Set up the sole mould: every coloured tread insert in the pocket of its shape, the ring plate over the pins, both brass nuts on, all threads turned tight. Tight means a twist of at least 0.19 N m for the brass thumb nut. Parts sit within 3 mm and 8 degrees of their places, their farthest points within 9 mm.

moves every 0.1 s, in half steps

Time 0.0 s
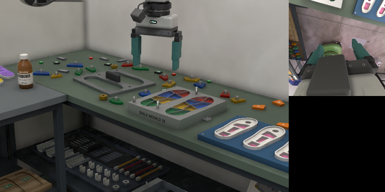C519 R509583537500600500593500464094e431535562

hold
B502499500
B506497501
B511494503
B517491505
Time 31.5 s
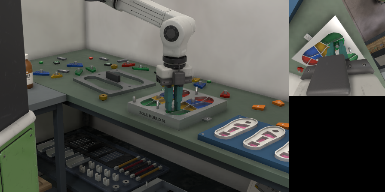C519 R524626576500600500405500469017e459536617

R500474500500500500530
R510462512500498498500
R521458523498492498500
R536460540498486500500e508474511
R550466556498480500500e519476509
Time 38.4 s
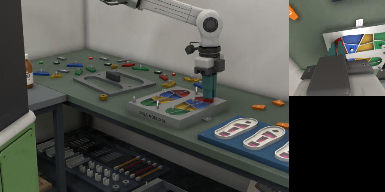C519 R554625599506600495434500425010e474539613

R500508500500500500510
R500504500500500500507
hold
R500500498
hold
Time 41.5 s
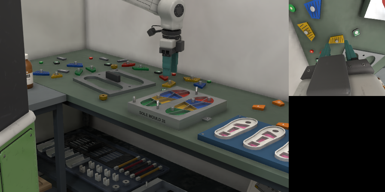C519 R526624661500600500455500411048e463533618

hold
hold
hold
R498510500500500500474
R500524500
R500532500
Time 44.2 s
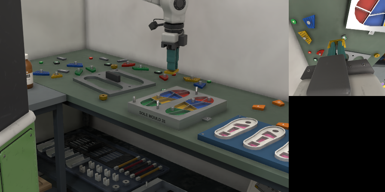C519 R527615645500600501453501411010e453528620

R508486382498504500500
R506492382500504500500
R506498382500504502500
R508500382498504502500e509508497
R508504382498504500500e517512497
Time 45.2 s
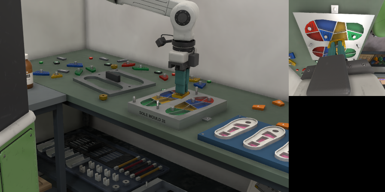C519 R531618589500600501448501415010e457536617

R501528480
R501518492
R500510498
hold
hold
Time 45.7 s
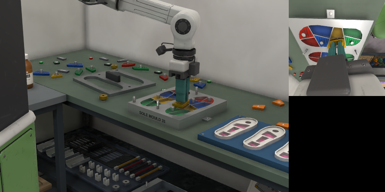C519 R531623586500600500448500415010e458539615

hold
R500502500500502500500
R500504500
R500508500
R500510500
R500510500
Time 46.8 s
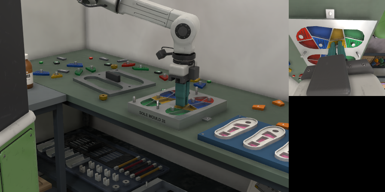C519 R531626587500600500447500415010e458541615

hold
hold
hold
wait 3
R500486500
R498472500500500500530
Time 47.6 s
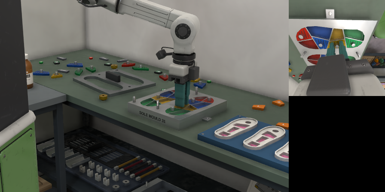C519 R531626587500600500447500415017e458540615

R489460508500498500500
R477456521500496500500
R460458536500492500500e451466517
R444466548498490500500e433462514
R428474562498488500500e414464507
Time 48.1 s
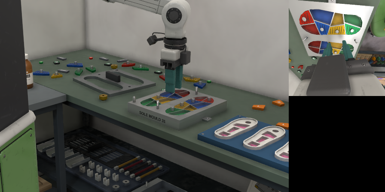C519 R523615593500600500451500413040e447533618

R416482570500484502500
R411490575500484502500
R411494575500484500500
R411498577500484500500
R413500576500484500500
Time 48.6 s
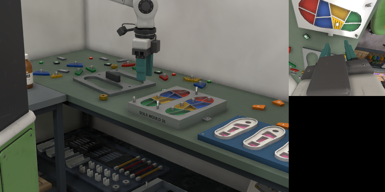C519 R503613611500600500463500407047e422526615

R413500576500484500500e429474477
R411498575500484500500
R411498575500484500500
R411500577502484500500
R413500578502482500500
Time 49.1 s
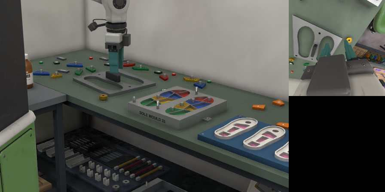C519 R479613631500600500477500403047e405521608

R413500576500482500500e465488480
R411500575500484502500
R411498575500484502500
R413498576500484500500
R413500576502484500500e489500490
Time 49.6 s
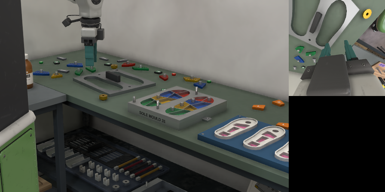C519 R453613653500600499494499400047e398520603

R411500575502484500500e495500495
R411500577502484500500e504502503
R411504575500484500500
R416510574500484500500
R423520567502486500500
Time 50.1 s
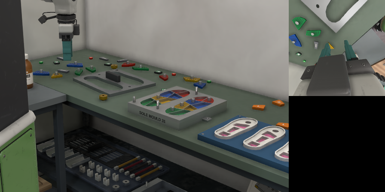C519 R430614673500600499509499400047e400522604

R436530557502488500500
R453536541502492502500
R471536528502494502500
R486530514
R495520503
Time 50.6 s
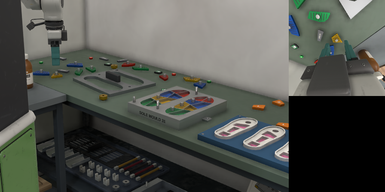C519 R418622683500600500516500401047e411529608

R500512500500500500500
hold
R500502500
hold
hold
R500512500500500500475
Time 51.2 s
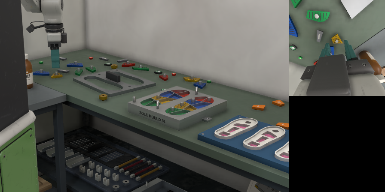C519 R418624683500600500516500401047e412530608

R500524500
R500530500
R500530502
R500524500
R500516500
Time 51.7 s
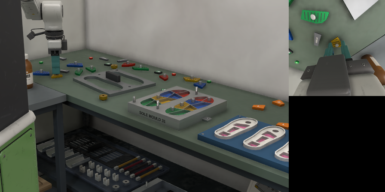C519 R418630683500600500516500401028e419535609

hold
R500502500
hold
R500500498500500500478
hold
R500500500
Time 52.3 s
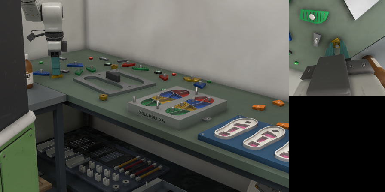C519 R418632683500600500516500401021e419536609

hold
hold
hold
hold
hold
R500482500
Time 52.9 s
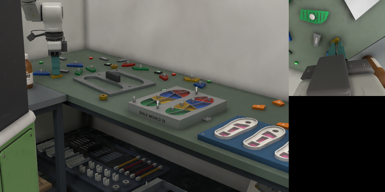C519 R418632683500600500516500401010e420536610

R502462498
R509444491500508500500e439458488
R523436479500516500500
R543440460500526500500
R561450447498538500500
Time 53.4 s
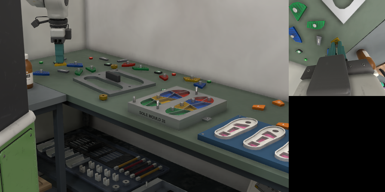C519 R425617677500600501502501400010e405526606

R577464433498548500500
R589474423498556500500e470472487
R594486417500560500500e481476493
R594492419498560500500e492482499
R594496419498560500500e503490507
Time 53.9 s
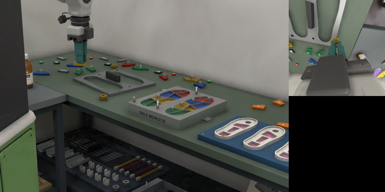C519 R448613657500600500452500412010e397519602

R596498420498560500500e512494512
R596500418498560500500e520494517
R594500419500560500500e527494522
R594500419500560500500e536496528
R596498420498560500500e546498531
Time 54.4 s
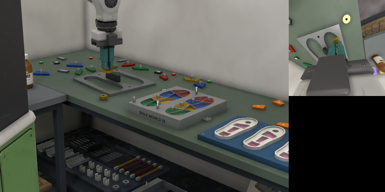C519 R473613636500600500413500451010e403518608

R594498419498560500500e555498535
R594498419500558500500
R594500419500558500500
R594500419498560500500
R594500419498560498500
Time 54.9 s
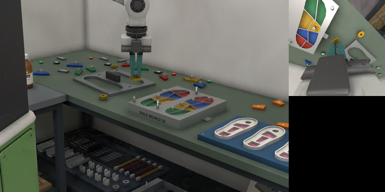C519 R498613615500600500400500504010e421519617

R594498419500558498500e599506530
R594498417500558500500
R594500419500558500500
R594504419500558500500
R591508421500558500500
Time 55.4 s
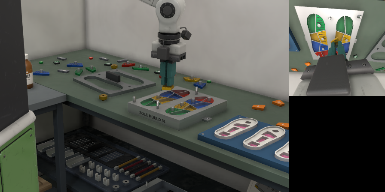C519 R520613596500600500413500550010e450522623

R582518428500554500500
R568526440500544498500
R549532457498532498500
R533532471498520500500e549516485
R518526487500510500500
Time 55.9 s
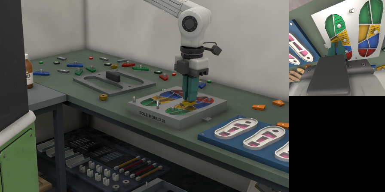C519 R537621581500600500437500578010e471527619

R507516495
R500510498
hold
R500502500500500500500
hold
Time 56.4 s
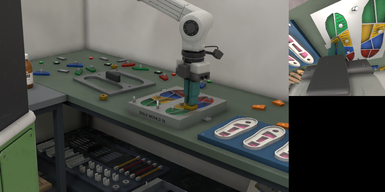C519 R538623581500600500438500578010e473528618

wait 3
R500502500
R500506500500502500500
R500510500
R500510500
R498510500
